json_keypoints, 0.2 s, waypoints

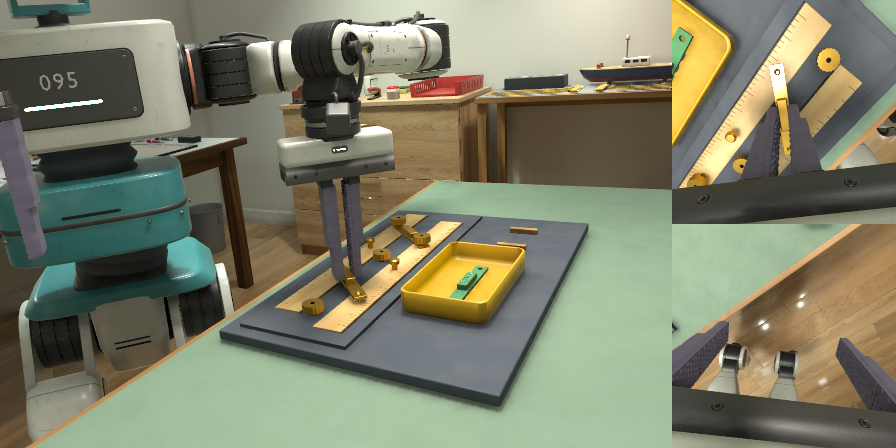R 484 -67 170, 0 0 -100, 0 -100 0, 128. L 384 312 46, 0 0 -100, -5 -100 0, 11. Base. Camera 1011 135 307, -92 25 -30, 29 95 -10
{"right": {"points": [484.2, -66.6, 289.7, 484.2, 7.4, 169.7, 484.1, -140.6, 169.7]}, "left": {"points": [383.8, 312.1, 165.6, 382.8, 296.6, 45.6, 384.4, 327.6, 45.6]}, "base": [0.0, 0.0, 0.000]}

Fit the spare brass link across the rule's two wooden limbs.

{"right": {"points": [484.2, -66.7, 289.7, 484.2, 7.4, 169.8, 484.1, -140.6, 169.7]}, "left": {"points": [383.5, 312.0, 160.3, 382.9, 302.0, 40.3, 383.9, 322.1, 40.3]}, "base": [-0.1, 0.0, 0.000]}
